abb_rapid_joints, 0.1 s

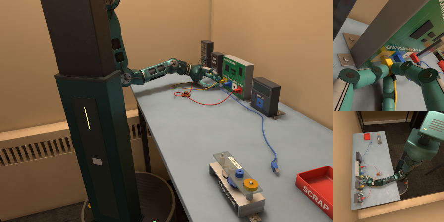R joints 43 -1 99 -36 -33 126, 308 -428 40, -23 -94 -23, -96 18 23, 8, tips 0 -9 151, 12 7 153, -12 7 153. Torso joints 677. Base. Camera -855 -624 461, 83 34 -44, 35 -93 -6
MoveAbsJ [42.7,-1.3,98.8,-36.1,-33.0,126.4], vmax, fine, tool0;
g_MoveTo 8.0;
Set_thumb [0.0,-8.9,150.9];
Set_index [12.1,7.0,152.8];
Set_middle [-12.1,7.0,152.5];
Set_torso [677.5];
Set_base [0.0,0.0,0.0];

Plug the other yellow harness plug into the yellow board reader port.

MoveAbsJ [43.3,-0.1,98.7,-32.8,-34.0,124.0], vmax, fine, tool0;
g_MoveTo 0.0;
Set_thumb [0.0,-6.7,149.5];
Set_index [4.2,2.6,148.3];
Set_middle [-4.1,2.5,148.4];
